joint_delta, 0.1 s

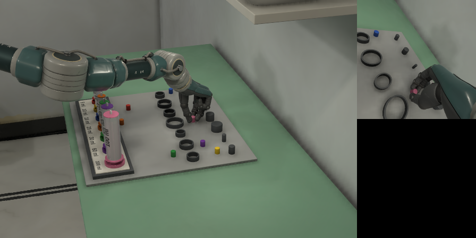R joints 79 23 -94 67 80 -41 5, 680 8 25, 0 0 -100, 75 67 0, 5, tips 16 35 125, 23 56 125, 6 55 126, -10 40 59, -21 40 54. Torso joints 674. Camera 590 -1510 805, 3 89 -46, 100 -4 -2

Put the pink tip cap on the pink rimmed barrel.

R511510504517500487507495t501509497i499497499m500495498r500501498l500500499
